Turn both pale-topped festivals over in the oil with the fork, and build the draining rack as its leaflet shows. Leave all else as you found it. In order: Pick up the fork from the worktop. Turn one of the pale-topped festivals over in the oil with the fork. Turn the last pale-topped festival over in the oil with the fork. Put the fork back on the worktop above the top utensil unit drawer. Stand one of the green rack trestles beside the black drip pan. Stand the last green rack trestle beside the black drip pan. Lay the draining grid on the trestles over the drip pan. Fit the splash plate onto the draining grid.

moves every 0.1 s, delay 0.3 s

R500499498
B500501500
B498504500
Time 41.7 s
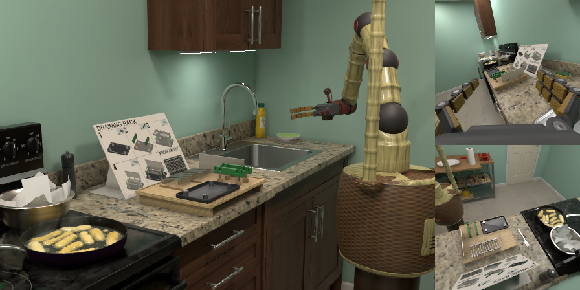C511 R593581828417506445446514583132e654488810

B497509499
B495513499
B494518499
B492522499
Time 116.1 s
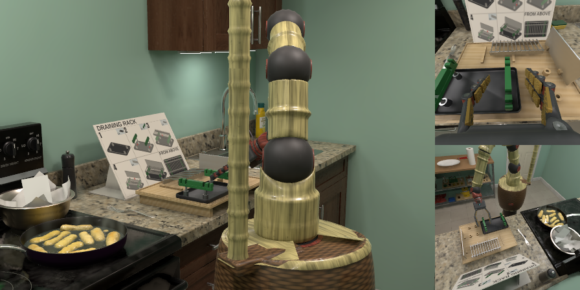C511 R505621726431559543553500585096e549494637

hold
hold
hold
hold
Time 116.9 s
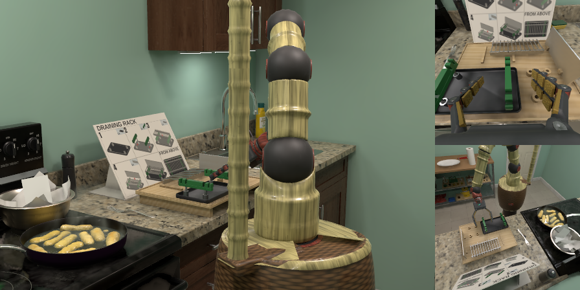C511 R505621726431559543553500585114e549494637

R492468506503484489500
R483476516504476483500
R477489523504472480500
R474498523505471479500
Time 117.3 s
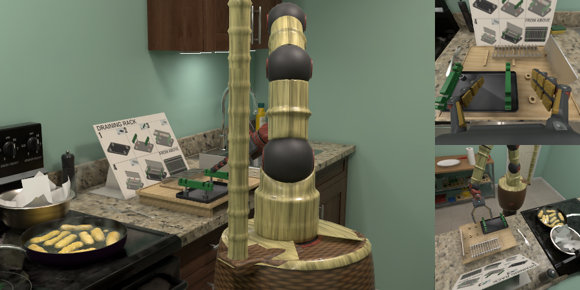C511 R505611727431562538545495589114e548489632

R474499522505470479500
R475497520506471479500
R476497521506471479500
R476498521506471480500
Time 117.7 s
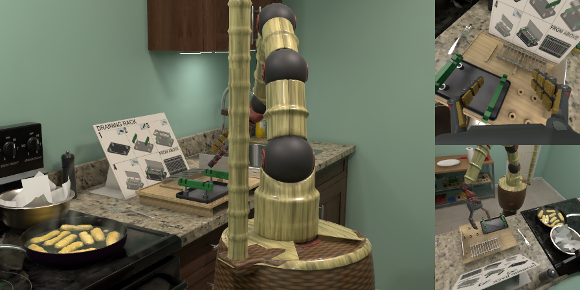C511 R495609737442580514501483598114e540492642

R476499522505471480500
R476500522506471479500
R475499522506471479500
R476502521506472480500
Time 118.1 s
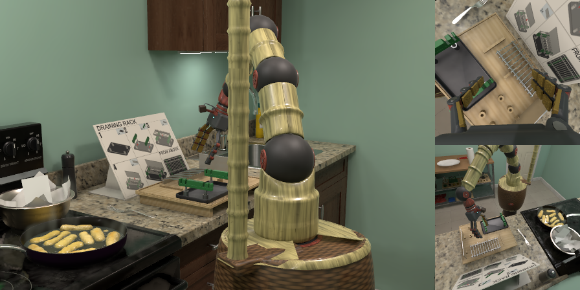C511 R486609747465594500454483587114e528501652

R479510519505475482500
R484518514504480486500
R492523506503490493500
R499519500502497498500
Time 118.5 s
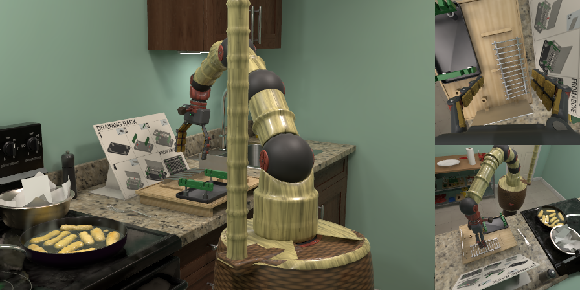C511 R476611757493600498420496560114e513515661

R502509498
R501502498
hold
hold
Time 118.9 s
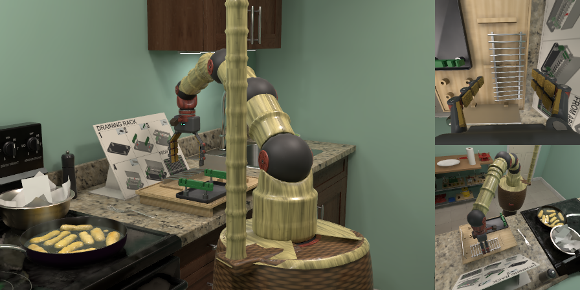C511 R474619759500600500415501552114e509521663

hold
hold
hold
hold
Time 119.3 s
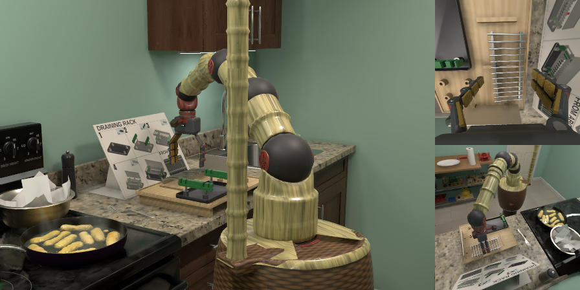C511 R474620759500600500415500552114e509522663

hold
hold
R501498499
hold
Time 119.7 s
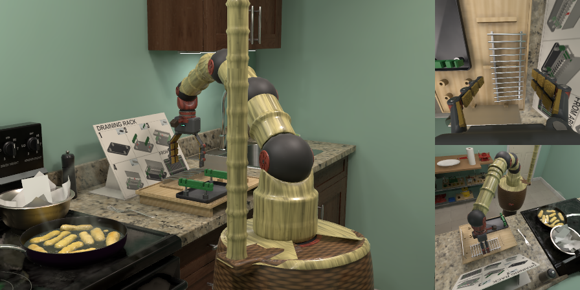C511 R474620759500600500415500553114e509521663

R501498498
hold
R500499498
R499504498498500497500
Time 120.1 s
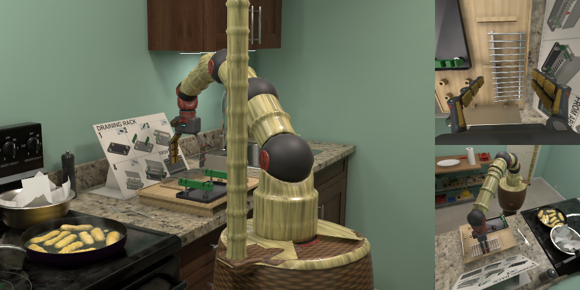C511 R474620759500600500415500553114e510521663

R499511498497501494500
R498516498497501494500
R499516498497501496500
R500513498499500498500
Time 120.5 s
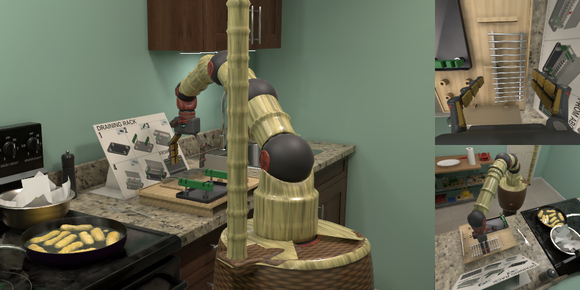C511 R474622759504600498415505553114e508526665

R502511497500500499500
R501507497
hold
R500500499
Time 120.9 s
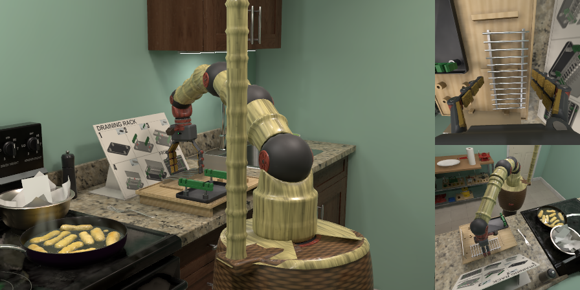C511 R474628759508600495416510553114e506531667

hold
hold
hold
R501498498500500500460
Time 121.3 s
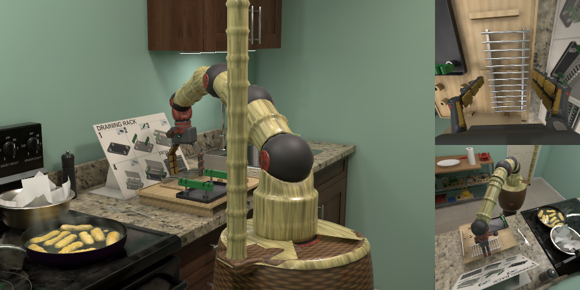C511 R474630759508600495416510553114e505532667

R501498498500500500460
R500498498500500500460
hold
hold
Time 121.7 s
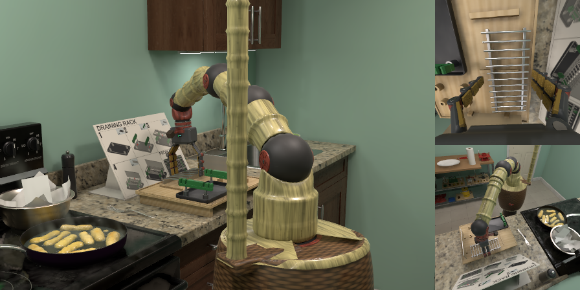C511 R474630759508600495416510553114e505532667

R501498498500500500460
R501498499500500500460
R501498499500500500460
R501498498501500500490
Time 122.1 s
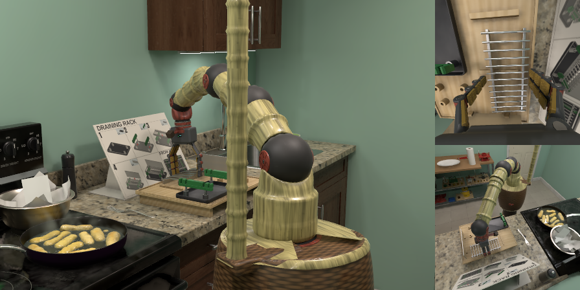C511 R473630759508600495416510553096e505532667

R501498498501500500490
R501497498500500500490
R500487498
R500473498
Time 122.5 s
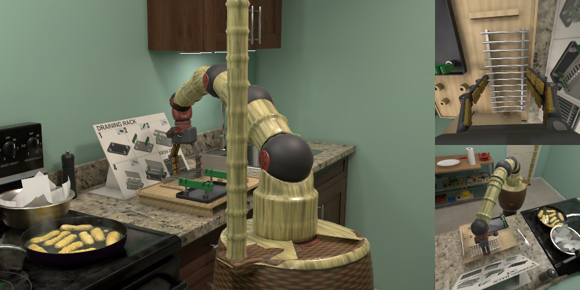C511 R474630759508600495416509553092e506532667

R500458498
R502452495
R507458484500500501500
R514472471501500502500
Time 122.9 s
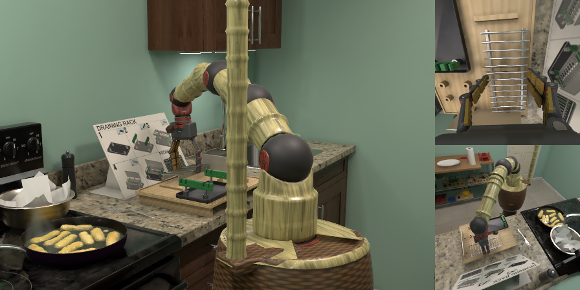C511 R473621759508600495416509553092e506528666

R519485460501500502500
R521492454501500502500
R521497453501500503500
R521498453501500503500
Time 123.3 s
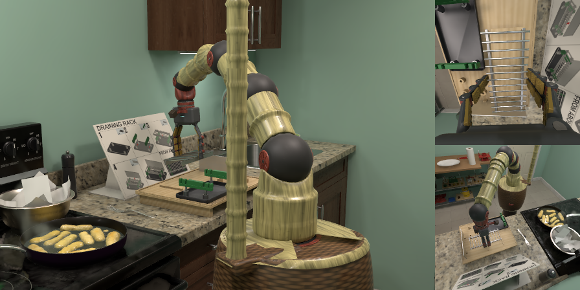C511 R478609749506600497416506553092e511509655

R521497453501500503500
R522498453501500502500
R521498456500500502500
R518499460500501502500
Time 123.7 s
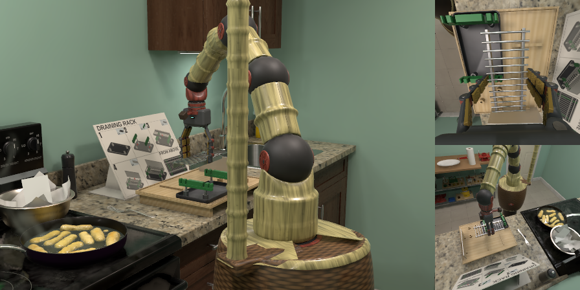C511 R487609729501600500415501553092e518492640

R513503471
R509507481500500501500
R504507491
R502503496
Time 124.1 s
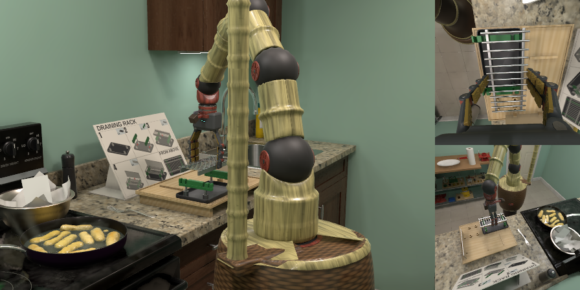C511 R494609713498600502416497554092e524483628

hold
hold
hold
hold
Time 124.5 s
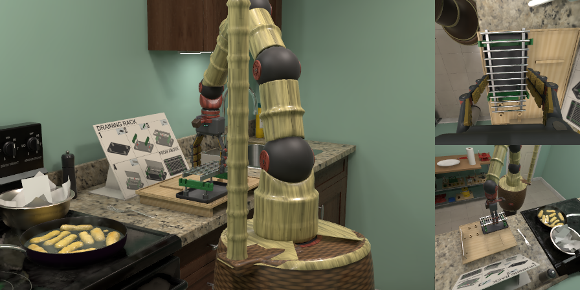C511 R495612711498600501416497554092e525483627

hold
hold
hold
R500498500
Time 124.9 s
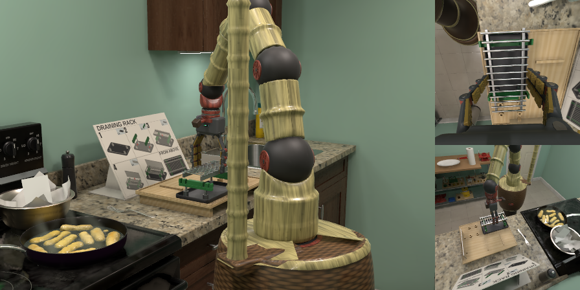C511 R495612710498600501416497554092e525483627

hold
hold
hold
R500499499
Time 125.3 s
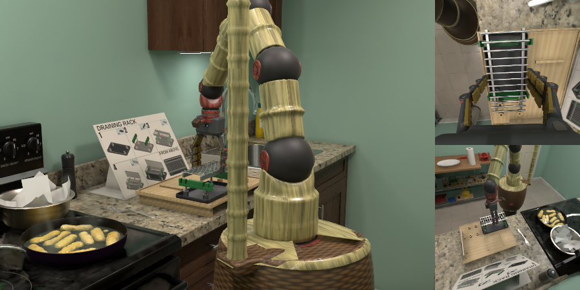C511 R495612711498600501416497554092e525483627

R500501499
R500503498
R500504498
R500504499
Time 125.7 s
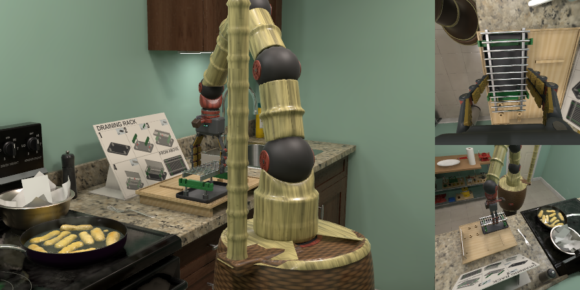C511 R495612711498600501416497554092e524483628

R500503499
R500503499
R500504499
R500505499
